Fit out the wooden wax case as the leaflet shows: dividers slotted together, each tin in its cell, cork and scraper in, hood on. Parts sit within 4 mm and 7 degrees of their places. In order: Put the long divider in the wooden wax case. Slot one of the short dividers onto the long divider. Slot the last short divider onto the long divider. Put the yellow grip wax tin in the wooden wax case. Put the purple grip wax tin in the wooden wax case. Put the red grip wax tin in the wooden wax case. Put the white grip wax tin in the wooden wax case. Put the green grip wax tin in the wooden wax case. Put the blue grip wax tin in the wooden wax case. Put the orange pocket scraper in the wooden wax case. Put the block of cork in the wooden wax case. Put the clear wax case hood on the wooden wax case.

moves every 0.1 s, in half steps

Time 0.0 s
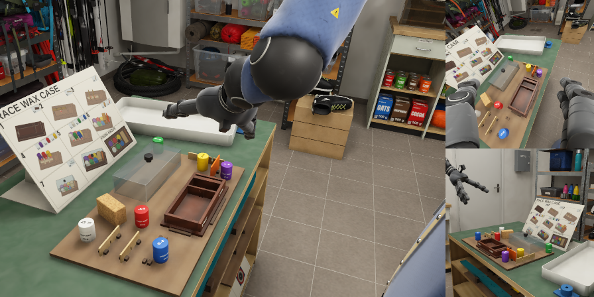C530 R503592433479563575597520511152t500408677i515590678m485590678e577455408

R501498498
Re492508516
Re484516539
Re479524554
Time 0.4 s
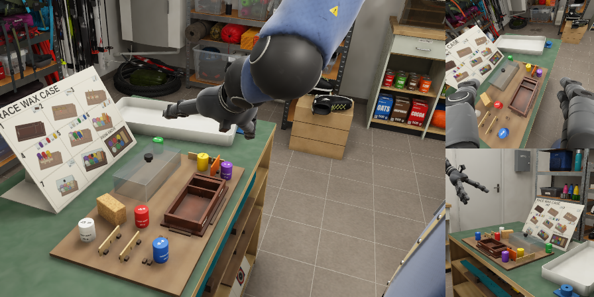C530 R503592433479563575597520511152t500408677i515590678m485590678e576456412

R501498498e478526556
Re483522541
hold
hold
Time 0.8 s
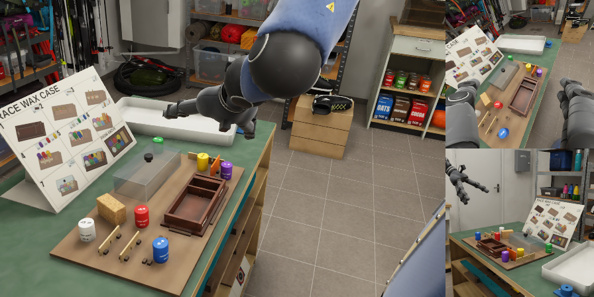C530 R503592433479563575597520511152t500408677i515590678m485590678e573460420

hold
hold
hold
B501499503
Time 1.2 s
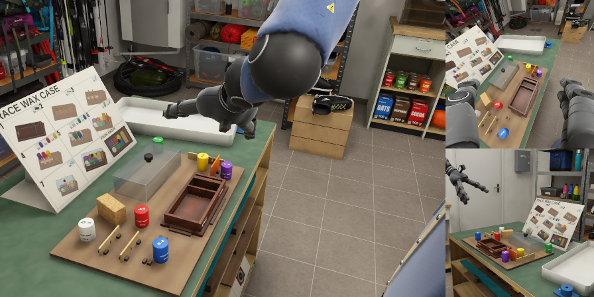C530 R503592433479563575597520511152t500408677i515590678m485590678e573460420

B504495514
B509489529
B511485537
B510487534
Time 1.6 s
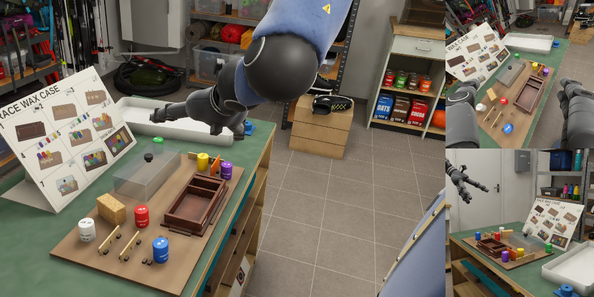C530 R497592429474563573596520518152t500408677i515590678m485590678e568460421

B505493519
hold
hold
hold
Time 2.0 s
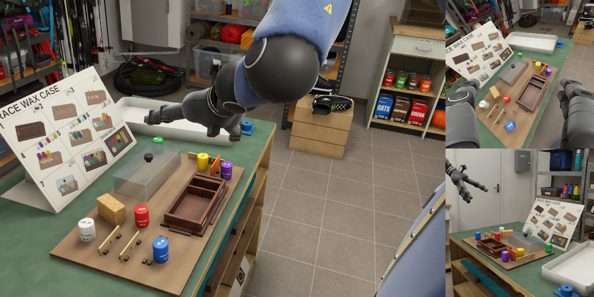C530 R494592426471562573596520521152t500408677i515590678m485590678e565460421

hold
hold
hold
hold
